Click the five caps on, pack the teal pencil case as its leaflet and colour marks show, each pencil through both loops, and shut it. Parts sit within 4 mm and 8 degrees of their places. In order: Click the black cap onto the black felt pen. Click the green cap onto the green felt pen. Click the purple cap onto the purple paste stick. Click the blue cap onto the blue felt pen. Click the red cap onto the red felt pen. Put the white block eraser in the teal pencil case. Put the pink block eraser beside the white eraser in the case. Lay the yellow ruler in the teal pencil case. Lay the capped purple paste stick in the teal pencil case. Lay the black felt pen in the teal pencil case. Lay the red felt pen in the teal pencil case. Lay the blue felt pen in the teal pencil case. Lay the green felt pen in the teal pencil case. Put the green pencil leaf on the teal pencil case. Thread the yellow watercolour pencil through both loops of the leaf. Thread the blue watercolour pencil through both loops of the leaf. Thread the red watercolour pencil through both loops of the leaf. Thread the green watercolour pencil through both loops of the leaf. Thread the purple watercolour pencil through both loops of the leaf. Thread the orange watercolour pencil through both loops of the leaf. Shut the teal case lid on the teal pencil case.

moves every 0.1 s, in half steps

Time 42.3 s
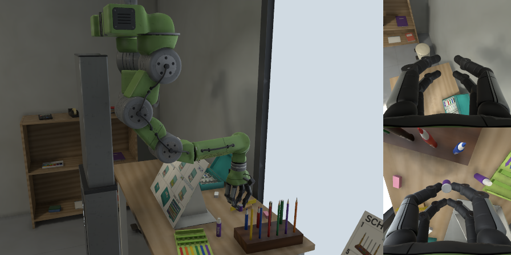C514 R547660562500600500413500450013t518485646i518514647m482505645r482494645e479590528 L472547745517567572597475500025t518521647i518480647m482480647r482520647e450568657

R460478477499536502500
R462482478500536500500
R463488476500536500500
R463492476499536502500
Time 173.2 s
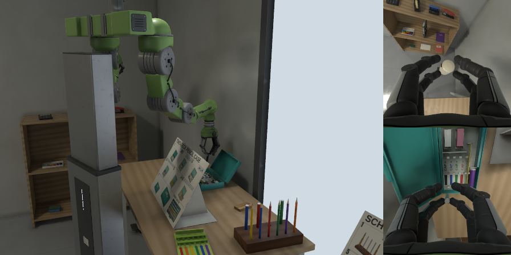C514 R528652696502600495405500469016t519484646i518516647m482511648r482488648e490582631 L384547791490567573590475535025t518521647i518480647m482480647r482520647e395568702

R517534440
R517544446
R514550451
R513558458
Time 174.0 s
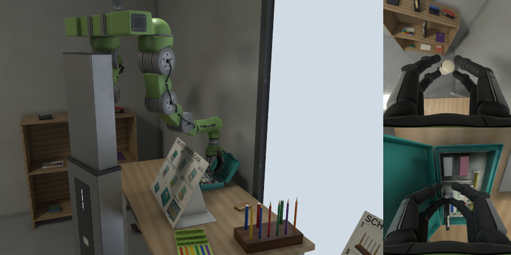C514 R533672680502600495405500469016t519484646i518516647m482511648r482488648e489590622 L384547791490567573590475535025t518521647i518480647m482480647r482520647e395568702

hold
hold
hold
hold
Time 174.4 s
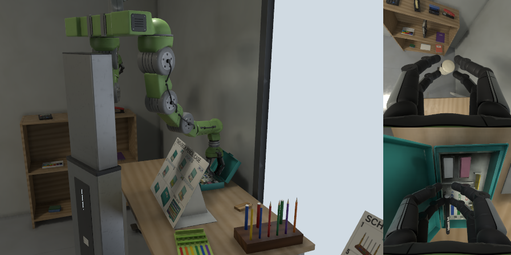C514 R533674679502600495405500469016t519484646i518516647m482511648r482488648e489590622 L384547791490567573590475535025t518521647i518480647m482480647r482520647e395568702

hold
hold
R504496491495498497500
R509492486488498497500
R510492483486500496500
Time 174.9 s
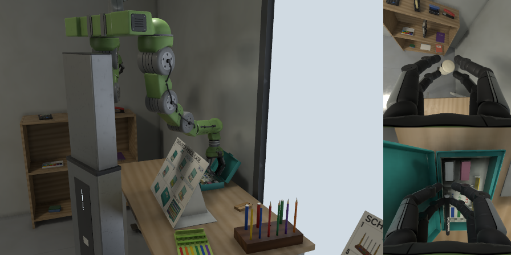C514 R535673678503599490405500468016t519484646i518516647m482511648r482488648e490590622 L384547791490567573590475535025t518521647i518480647m482480647r482520647e395568702

R511494481488500497500
R507498486485500495500
R503498493481500493500
R498502504483500494500
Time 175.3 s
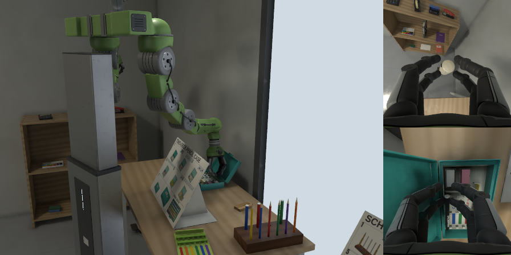C514 R536673675507597479405500468016t519484646i518516647m482511648r482488648e491588626 L384547791490567573590475535025t518521647i518480647m482480647r482520647e395568702

R498502510
R496500509
R498500504
hold
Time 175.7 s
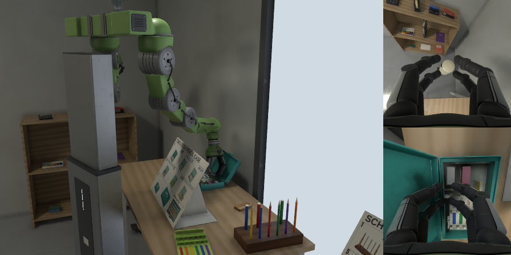C514 R536673678508597477405500468016t519484646i518516647m482511648r482488648e492586630 L384547791490567573590475535025t518521647i518480647m482480647r482520647e395568702

R499498497
R499498497
hold
Rm500504500r500495500
Rr500496500
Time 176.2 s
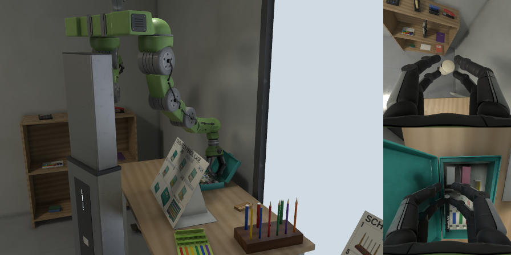C514 R536673678508597477405500468016t519484646i518516647m482511648r482488648e492586630 L384547791490567573590475535025t518521647i518480647m482480647r482520647e395568702

Rm500504499r500496499
Rm500504500r500497500
Rm500502500r500499500
Rm500501500r500500499
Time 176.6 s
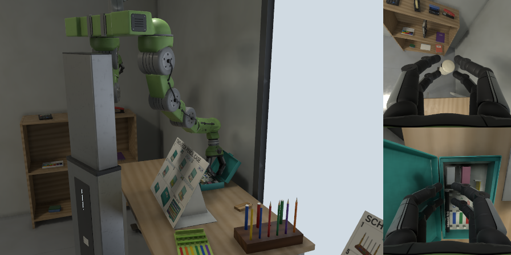C514 R536673678508597477405500468016t519484646i518516647m482516647r482484647e492586630 L384547791490567573590475535025t518521647i518480647m482480647r482520647e395568702

Rr500500499
Rm500500499
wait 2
R499476497t500496500i500504500m500504500r500496500
R502452492500498500500
R510442465500490504500
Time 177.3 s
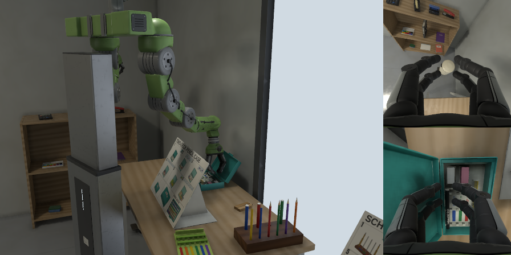C514 R536668677508597477405500468022t519481646i518518647m482518647r482481647e491586629 L384547791490567573590475535025t518521647i518480647m482480647r482520647e395568702

R517448431499482511500m500502500
R522456406502478514500
R526462397502474514500
R528466394502472514500
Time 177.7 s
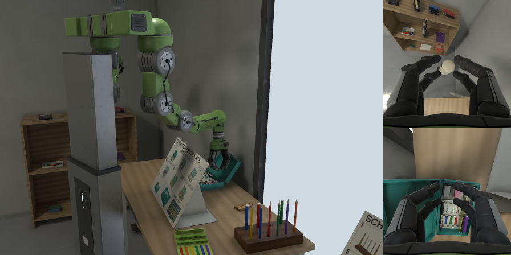C514 R540659661504598480411494454024t519480646i518520647m482520647r482480647e488587615 L384547791490567573590475535025t518521647i518480647m482480647r482520647e395568702

R529466392502472514500
R529466392502472514500
R529468392503470512500
R527470391506470511500
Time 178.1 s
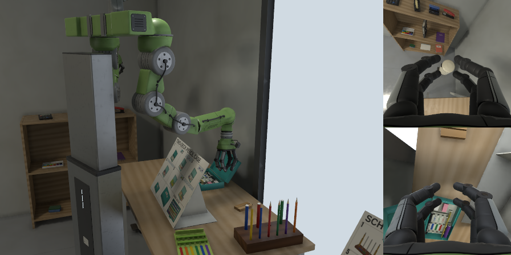C514 R546652640498599483423488437024t519480646i518520647m482520647r482480647e485586604 L384547791490567573590475535025t518521647i518480647m482480647r482520647e395568702

R528472389506470510500
R528474389505470509500
R528476389506470507500
R528480389506468505500
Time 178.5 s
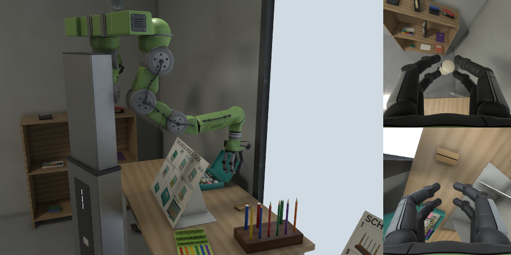C514 R551647619495599488439487422024t519480646i518520647m482520647r482480647e483584597 L384547791490567573590475535025t518521647i518480647m482480647r482520647e395568702

R528482389506468505500
R528484389506468505500
R528486389507468503500
R529488387508468502500
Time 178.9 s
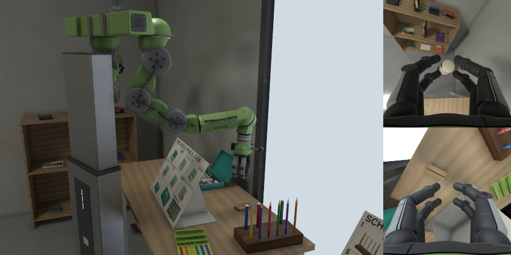C514 R557644597494600493458491410024t519480646i518520647m482520647r482480647e484581592 L384547791490567573590475535025t518521647i518480647m482480647r482520647e395568702

R529488387506468501500
R526492388506468501500e527476475 Le499500502
R528492389505468498500
R528494389504468495500
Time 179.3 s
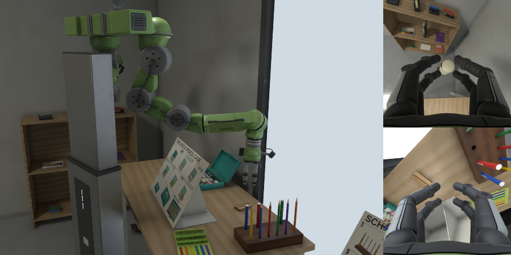C514 R563642575495600497479496402024t519480646i518520647m482520647r482480647e490577587 L384547791490567573590475535025t518521647i518480647m482480647r482520647e395568703

R526498388504468495500
R527498391504470495500
R525498401503472495500
R519498423500478496500
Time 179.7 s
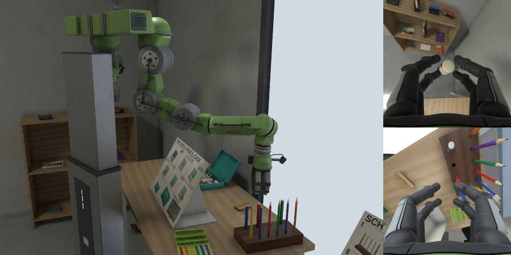C514 R569642553498600500501500400024t519480646i518520647m482520647r482480647e497575579 L384547791490567573590475535025t518521647i518480647m482480647r482520647e395568703

R511498448499484497500
R504498473501492498500
R500498491
hold
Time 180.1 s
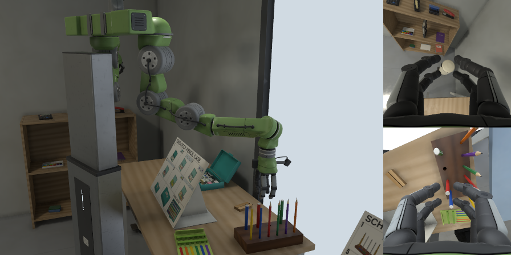C514 R571642546499600501508501400024t519480646i518520647m482520647r482480647e500573576 L384547791490567573590475535025t518521647i518480647m482480647r482520647e395568703

R498498499498500499500
R498500499
hold
hold
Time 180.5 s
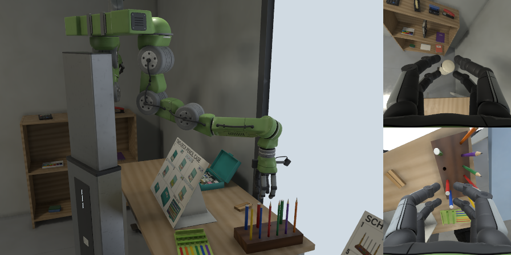C514 R571642546500600500508500400024t519480646i518520647m482520647r482480647e500574576 L384547791490567573590475535025t518521647i518480647m482480647r482520647e395568703

hold
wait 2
R497498501
R496500503
R497500501
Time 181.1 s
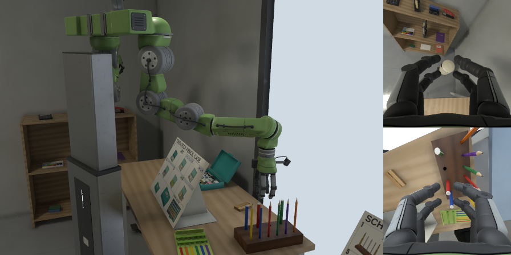C514 R570642547500600500508500400024t519480646i518520647m482520647r482480647e500574576 L384547791490567573590475535025t518521647i518480647m482480647r482520647e395568703

hold
hold
R499524497e501520498
R500548496501500498500e501526498
R497558496
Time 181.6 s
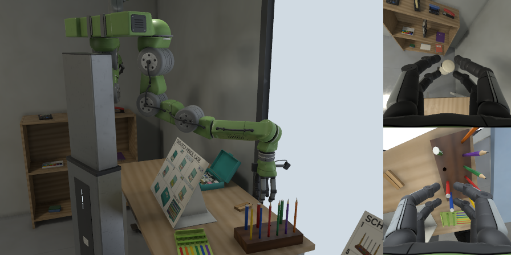C514 R570647546500600501508501400024t519480646i518520647m482520647r482480647e500577576 L384547791490567573590475535025t518521647i518480647m482480647r482520647e395569703

R499542497
R496526498
R498510499
hold
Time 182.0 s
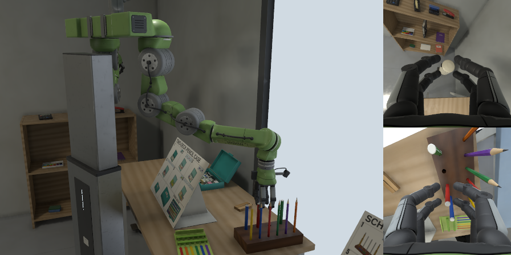C514 R571653546500600501508501400024t519480646i518520647m482520647r482480647e500579576 L384547791490567573590475535025t518521647i518480647m482480647r482520647e395569703

R498498499
hold
hold
hold
Rt500504501i500496500m500496501r500504501
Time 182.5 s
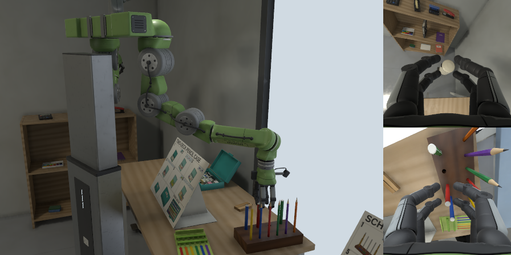C514 R571653546500600500508500400024t519480646i518520647m482520647r482480647e500579576 L384547791490567573590475535025t518521647i518480647m482480647r482520647e395569703

Rt500504500
Rm500496501r500504501
Rm500495500r500505500
Rm500495500r500506500
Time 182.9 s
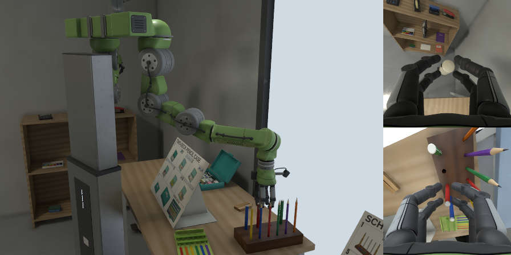C514 R571653546500600501508500400017t519484646i518516647m482516648r482484648e500579576 L384547791490567573590475535025t518521647i518480647m482480647r482520647e395569703

Rm500494499r500506499
Rm500494499r500506499
Rm500493499r500508498
Rm500493498r500508497
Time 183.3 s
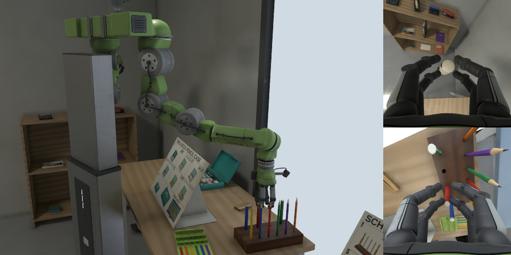C514 R571653546500600500508500400016t519484646i518516647m482512648r482488648e500579576 L384547791490567573590475535025t518521647i518480647m482480647r482520647e395569703

Rm500492497r500509496
Rm500491497
R498500499
R498496499r500509497
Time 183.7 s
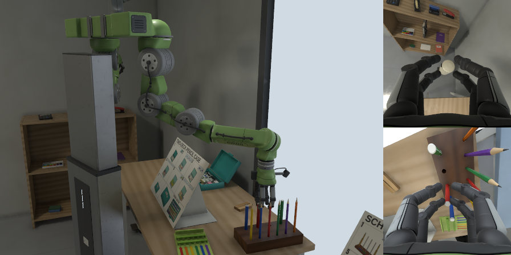C514 R571653546500600500508500400016t519484646i518516647m482512648r482489647e500579576 L384547791490567573590475535025t518521647i518480647m482480647r482520647e395569703

R498474499
R498448499
R498428504
R498428514502504501500
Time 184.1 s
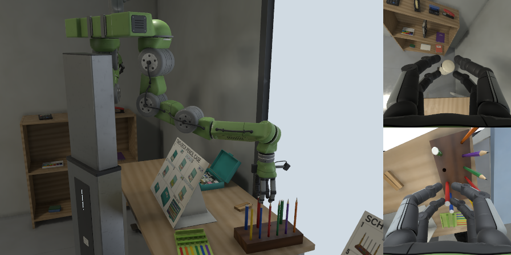C514 R571644546501600500508500400016t519484646i518516647m482512648r482489648e499576576 L384547791490567573590475535025t518521647i518480647m482480647r482520647e395569703

R497456549507512499500
R495488586514520498500
R492508607517524497500
R491508608517526497500
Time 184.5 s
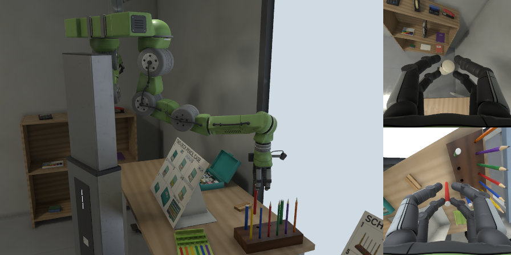C514 R570639561503600507496507400016t519484646i518516647m482512648r482489648e495577581 L384547791490567573590475535025t518521647i518480647m482480647r482520647e395569703

R488508609518526500500
R488504609517526501500
R485502608516526503500
R483500607514524504500
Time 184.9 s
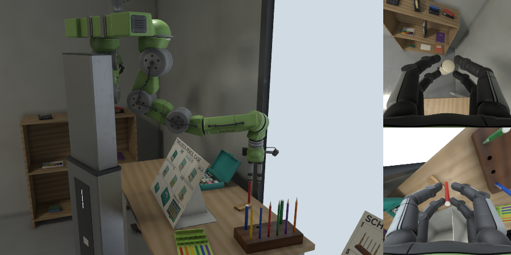C514 R568640584505598517478518404016t519484646i518516647m482512648r482489648e489580586 L384547791490567573590475535025t518521647i518480647m482480647r482520647e395569703

R481498606513524506500
R480496608512524508500
R476496608512524508500
R475494605510524507500
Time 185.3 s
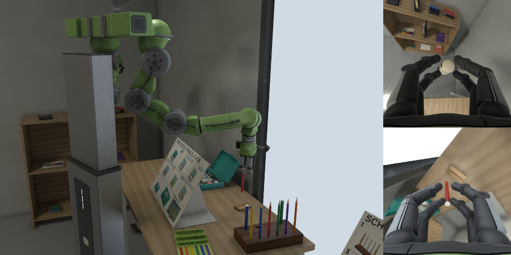C514 R563640607504597523461523411016t519484646i518516647m482512648r482489648e484582590 L384547791490567573590475535025t518521647i518480647m482480647r482520647e395569703

R471494604509524509500
R468492605508524511500
R467492604506524511500
R465492603504524511500
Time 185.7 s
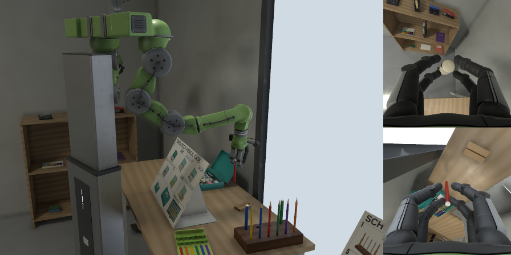C514 R557638629501596527445523420016t519484646i518516647m482512648r482489648e481584593 L384547791490567573590475535025t518521647i518480647m482480647r482520647e395569703

R463494602502524510500
R459494602500524509500e498500519
R455494600498524508500e501496522
R451494599498522510500
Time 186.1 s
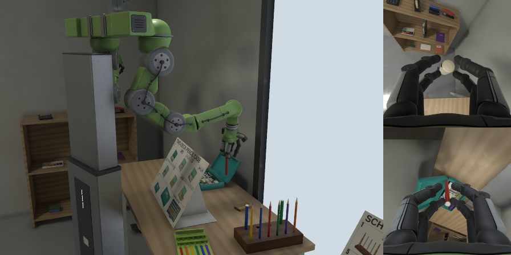C514 R549637650500597526430519431016t519484646i518516647m482512648r482489648e481584597 L384547791490567573590475535025t518521647i518480647m482480647r482520647e395569703

R450498596496522509500
R449498595494524508500
R445502593490524506500
R440502594489522506500
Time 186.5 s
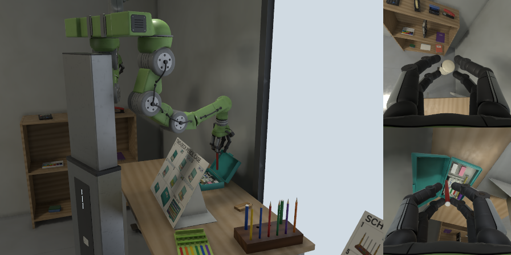C514 R538637670498598520419511442016t519484646i518516647m482512648r482489648e483585605 L384547791490567573590475535025t518521647i518480647m482480647r482520647e395569703

R439506593488522503500
R436508589488522503500
R433510586486522502500
R431512585484522501500
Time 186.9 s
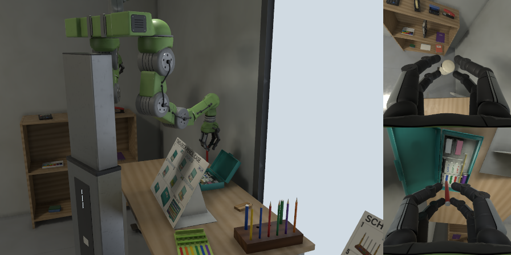C514 R525639688499599510411503455016t519484646i518516647m482512648r482489648e484583617 L384547791490567573590475535025t518521647i518480647m482480647r482520647e395569703

R431516580483522499500
R435516573482520496500
R448512555486514496500
R465508537492510498500
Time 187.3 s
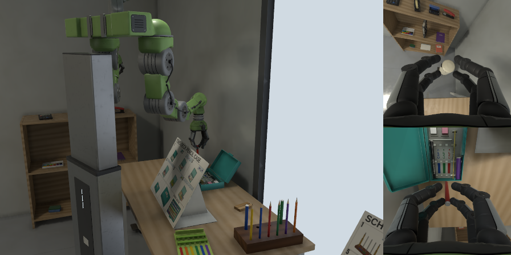C514 R512643704502600497406501467016t519484646i518516647m482512648r482489648e483579633 L384547792490567573590475535025t518521647i518480647m482480647r482520647e395569703

R482504514
R495500502500502500500
R500498496
hold
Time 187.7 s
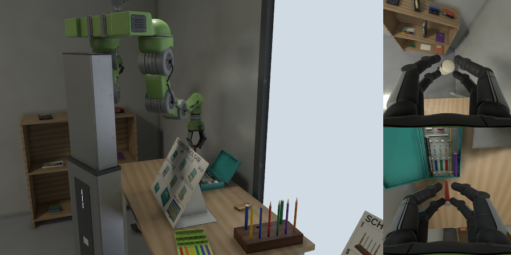C514 R510644706502600495405500469016t519484646i518516647m482512648r482489648e483578635 L384547791490567573590475535025t518521647i518480647m482480647r482520647e395569703

hold
hold
hold
hold
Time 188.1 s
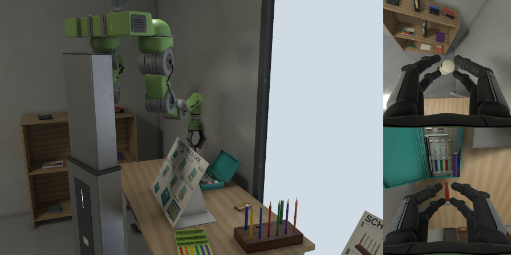C514 R509644706502600496405500469016t519484646i518516647m482512648r482489648e483578635 L384547791490567573590475535025t518521647i518480647m482480647r482520647e395569703

hold
hold
hold
R502498496
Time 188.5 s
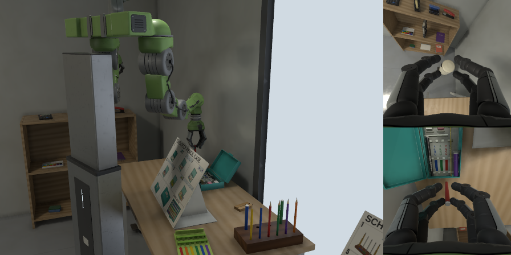C514 R510643706502600496405500469016t519484646i518516647m482512648r482489648e483578635 L384547791490567573590475535025t518521647i518480647m482480647r482520647e395569703

R503498495
hold
hold
hold
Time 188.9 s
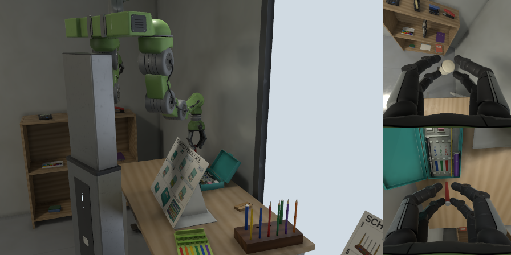C514 R510643705502600496405500469016t519484646i518516647m482512648r482489648e483578635 L384547791490567573590475535025t518521647i518480647m482480647r482520647e395569703

R503522488
R507542477
R512538455
R519518440
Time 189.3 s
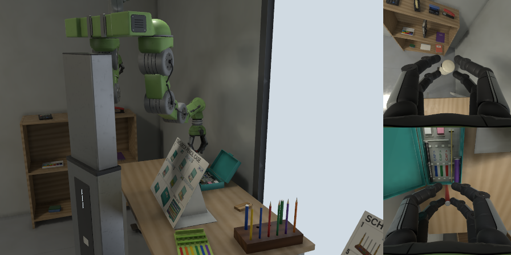C514 R512650700502600496405500469016t519484646i518516647m482512648r482489648e483582632 L384547792490567573590475535025t518521647i518480647m482480647r482520647e395569703

R521512432
R522518431
R520526434
R517536440
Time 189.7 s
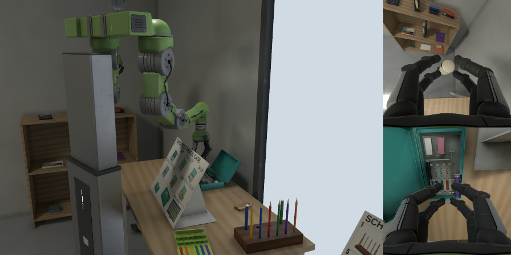C514 R516654687502600496405500469016t519484646i518516647m482512648r482489648e482586621 L384547791490567573590475535025t518521647i518480647m482480647r482520647e395569703

R517544446497500501500
R514552451
R513558458498500499500
R510560465
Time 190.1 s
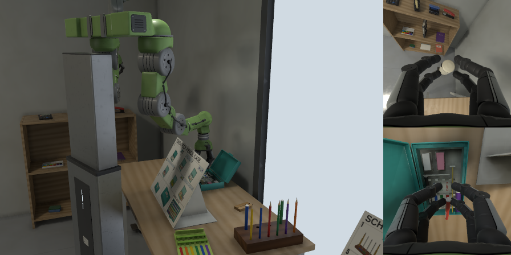C514 R519665678501600495405500469016t519484646i518516647m482511648r482491647e481590615 L384547791490567573590475535025t518521647i518480647m482480647r482520647e395569703

R506558474
R504550482
R502530490
hold
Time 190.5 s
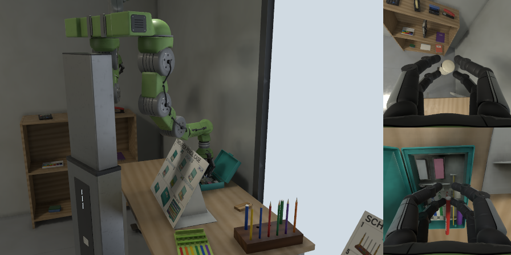C514 R520674675501600495405500469016t519484646i518516647m482511648r482491647e481593613 L384547791490567573590475535025t518521647i518480647m482480647r482520647e395569703

hold
hold
hold
hold
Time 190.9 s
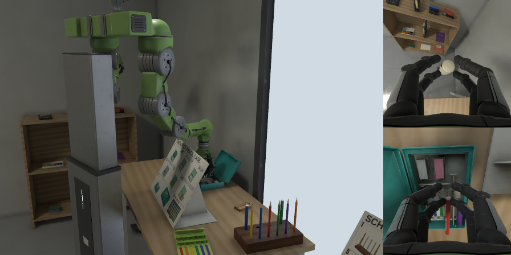C514 R520674675502600495405500469016t519484646i518516647m482511648r482491647e481593613 L384547791490567573590475535025t518521647i518480647m482480647r482520647e395569703

hold
hold
hold
hold
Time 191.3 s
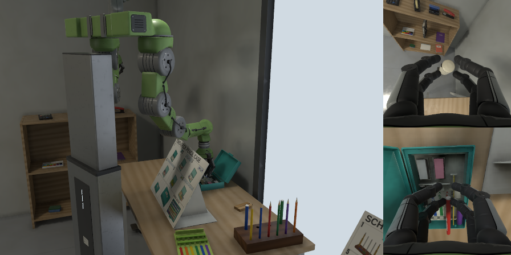C514 R520674675502600495405500469016t519484646i518516647m482511648r482491647e481593613 L384547791490567573590475535025t518521647i518480647m482480647r482520647e395569703

hold
hold
hold
hold
